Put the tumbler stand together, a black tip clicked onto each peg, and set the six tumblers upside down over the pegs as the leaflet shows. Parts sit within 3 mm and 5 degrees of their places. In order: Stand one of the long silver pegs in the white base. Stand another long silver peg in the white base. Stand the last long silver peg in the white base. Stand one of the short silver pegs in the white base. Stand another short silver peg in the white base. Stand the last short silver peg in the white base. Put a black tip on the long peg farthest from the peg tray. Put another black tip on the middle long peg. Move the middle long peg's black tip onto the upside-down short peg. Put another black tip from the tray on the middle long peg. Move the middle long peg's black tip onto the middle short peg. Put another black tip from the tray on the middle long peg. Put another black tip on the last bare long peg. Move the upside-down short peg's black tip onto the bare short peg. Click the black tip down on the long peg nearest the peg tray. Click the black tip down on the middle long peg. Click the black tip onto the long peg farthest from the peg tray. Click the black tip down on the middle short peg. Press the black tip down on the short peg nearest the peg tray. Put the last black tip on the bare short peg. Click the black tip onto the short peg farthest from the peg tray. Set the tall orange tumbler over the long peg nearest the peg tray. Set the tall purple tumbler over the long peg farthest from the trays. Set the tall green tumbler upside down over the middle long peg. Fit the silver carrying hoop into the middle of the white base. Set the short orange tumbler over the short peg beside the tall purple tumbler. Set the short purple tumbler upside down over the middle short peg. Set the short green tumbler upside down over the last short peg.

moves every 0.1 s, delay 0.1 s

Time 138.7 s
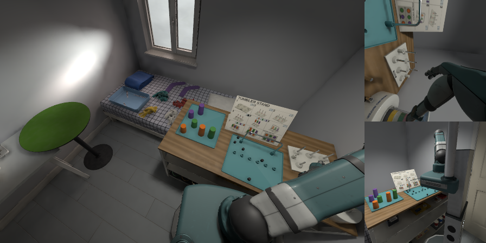C552 R684681297574561472542490590096t515488623i523606624m507606625e612564276

R481510503505501506500t500516501i500485501m500488500
R473514504508503509500t500515501i500486501m500488500
R470516505510505511500t500512500i500488500m500488500
R470516505511506513500t500513500i500488500m500488500
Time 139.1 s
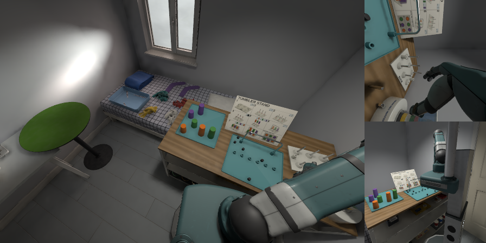C552 R673687299565572476547486587072t515504624i523590626m506593625e612564278

R472515505511507514500t500514500i500489500m500488500
R474514505510508514500t500513500i500489500m500488500
R475514504510508514500t500510500i500488500m500488500
R476513504510509514500t500509500i500488500m500488500
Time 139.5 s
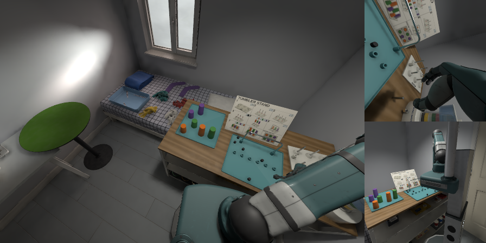C552 R662693301549585481558484580046t515518624i523577626m506580625e611564280

R476513504509509514500t500508500i500495500m500488500
R476513505509509513500t500502500i500495500m500495500
R475514505509510513500t500503500m500496500
R473515504508510514500t500502499i500496499m500498499
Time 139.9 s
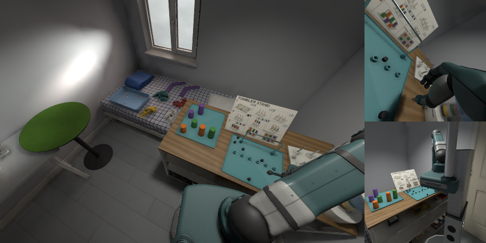C552 R651699303529595488571487569028t515525624i523568626m506568626e610564282

R471516505507510514500t500502500i500499500m500498500
R469517505507510513500t500503499i500498499m500498499
R468518506506509513500t500499500i500501500m500501500
R473515505504506510500t500500501m500501500
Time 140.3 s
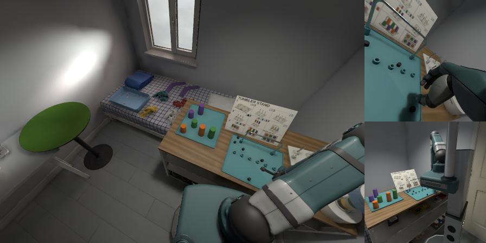C552 R638707305508600496583495556023t515528624i523565625m506566625e610566286

R482510504502503506500t500499501m500500501
R488506503501501503500
R493504501501501501500
hold
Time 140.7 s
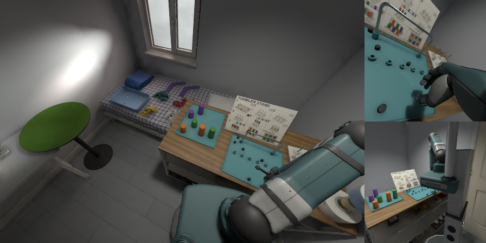C552 R630711306500600500585500552024t515527625i523566625m506566626e610570290

R499500501500500500500
hold
hold
hold
B494500496
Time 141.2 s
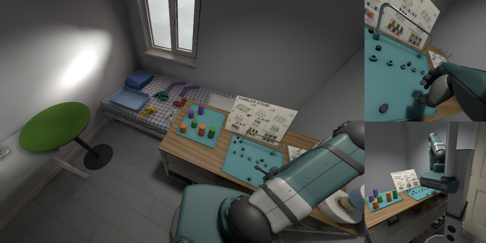C552 R630711306500600500585500552024t515527625i523566625m506566626e610570290

B483500488
B471501479
R500499497 B460501471
B450502465
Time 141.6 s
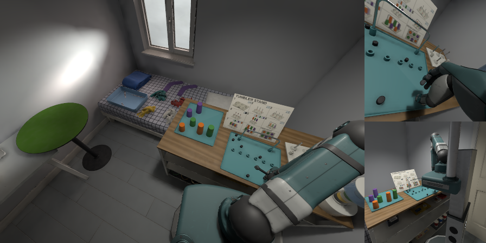C552 R630711306500600499585500552024t515527625i523566625m506566626e610570289

R500500499 B443502460
B437502456
B435503454
B433503452
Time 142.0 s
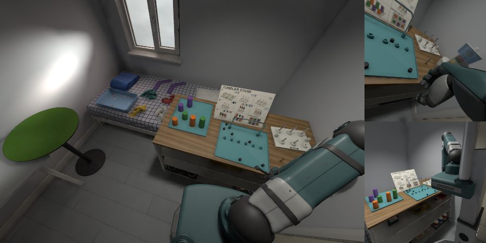C552 R630711306500600500585500552024t515527625i523566625m506566626e610570290

B436503455
B439502459
B445502462
B454502467
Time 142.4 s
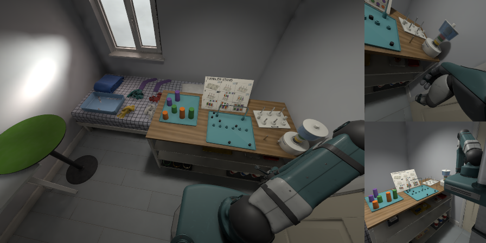C552 R630711306500600500585500552024t515527625i523566625m506566626e610570290

R500500501 B464501474
B474501484
B487500492
R500500501
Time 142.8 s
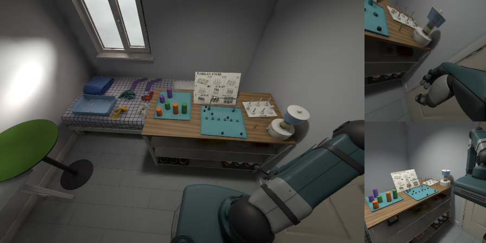C552 R630711307500600500585500552024t515527625i523566625m506566626e610570291

hold
hold
hold
hold
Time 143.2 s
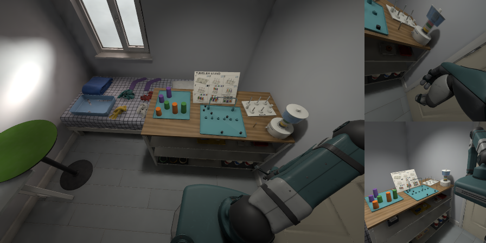C552 R630711306500600500585500552024t515527625i523566625m506566626e610570290

hold
hold
B503500497
B510500488
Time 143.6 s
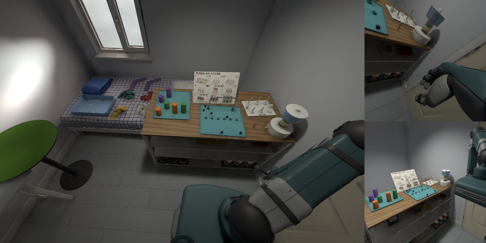C552 R630711306500600500585500552024t515527625i523566625m506566626e611570290

B519500476
B529499463
R501501501 B538498451
R501500500 B546498442
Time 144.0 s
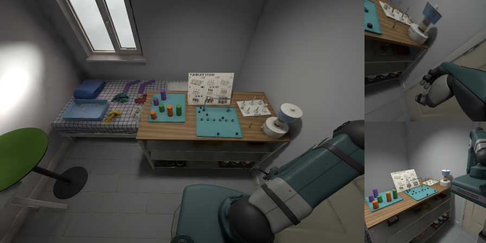C552 R630711307500600500585500552024t515527625i523566625m506566626e611570290

R501500500 B552497436
B557496429
B561496424
B563495423
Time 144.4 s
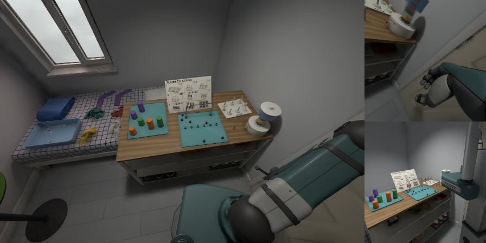C552 R630711306500600500585500552024t515527625i523566625m506566626e611570290

B563495421
B562495424
B559496430
B554496435
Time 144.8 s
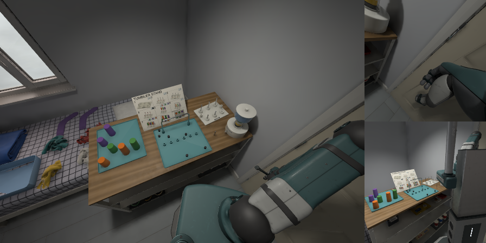C552 R630711306500600499585500552024t515527625i523566625m506566626e611570290

B548497441
B541498450
B533498461
B523499471
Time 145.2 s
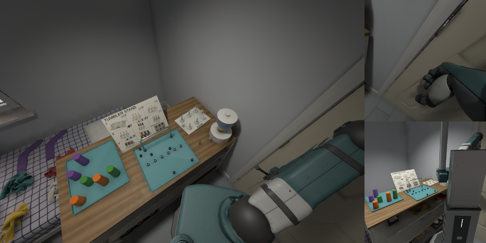C552 R630711306500600499585500552024t515527625i523566625m506566626e610570290

B514499484
R499500499
R499500500
hold
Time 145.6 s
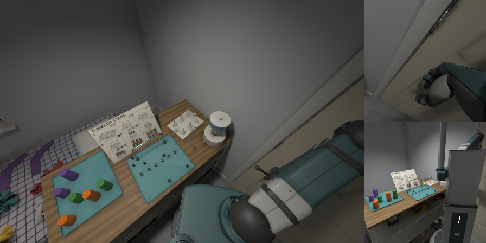C552 R630711306500600499585500552024t515527625i523566625m506566626e610570290

hold
hold
hold
hold
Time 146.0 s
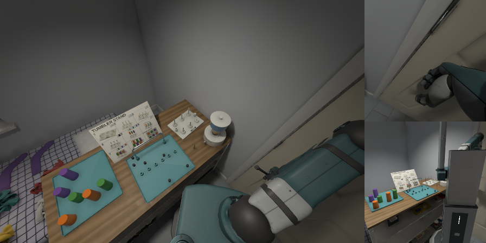C552 R630711306500600500585500552024t515527625i523566625m506566626e610570290

B500500502
B501500511
B502500525
B503500540
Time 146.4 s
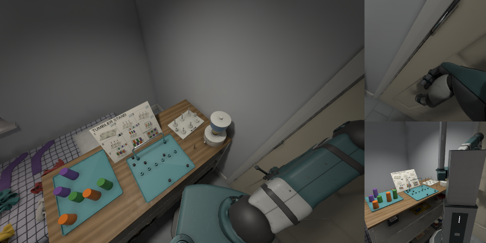C552 R630711306500600500585500552024t515527625i523566625m506566626e610570290

R499500501 B504500553
B506500563
B506500570
B506500575
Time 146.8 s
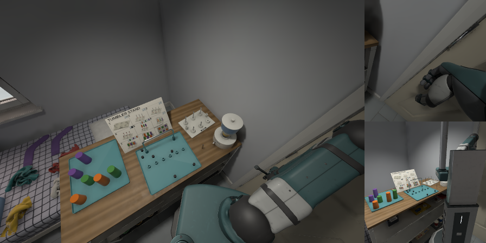C552 R630711307500600500585500552024t515527625i523566625m506566626e610570290

B506500576
B507500574
B507500569
B506500560
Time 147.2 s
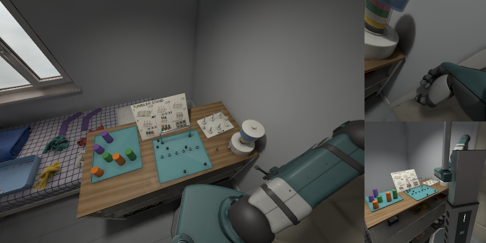C552 R630711307500600500585500552024t515527625i523566625m506566626e610570290

B504500550
B503500537
B502500523
hold
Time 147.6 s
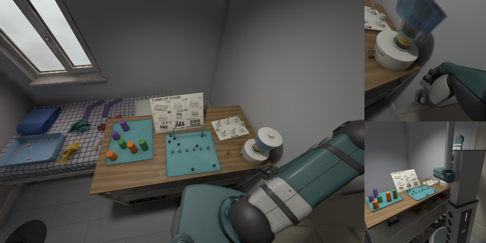C552 R630711307500600500585500552024t515527625i523566625m506566626e611570290

R501500500
hold
hold
hold
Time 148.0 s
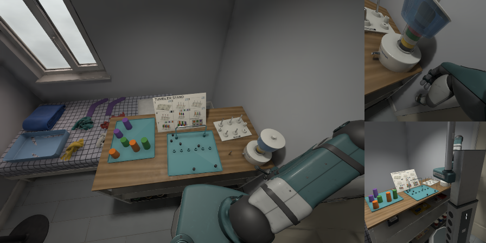C552 R630711306500600500585500552024t515527625i523566625m506566626e610570290

R492500505500497500500
R482501511500494500500
R470502519500490500500
R461503526500487500500
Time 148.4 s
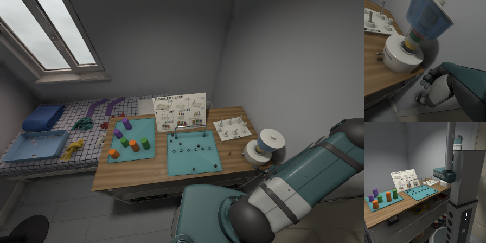C552 R626711309500600499583500556024t515527625i523566625m506566626e609570293

R458503530500485500500
R458503534501485500500
R460503537501484501500
R463503541500484501500
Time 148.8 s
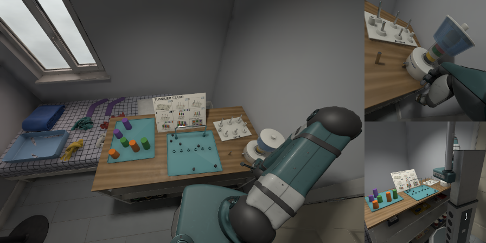C552 R610712320501600500570500572024t515527625i523566625m506566626e600572305

R467502544500485501500
R469502545501486501500
R472501544501487500500
R475500539501489500500
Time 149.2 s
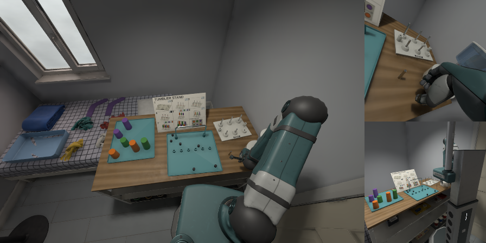C552 R597713338500600499552500585024t515527625i523566625m506566626e587573315

R480499529500492501500
R486499519500495501500
R492499511
R496500506501499500500
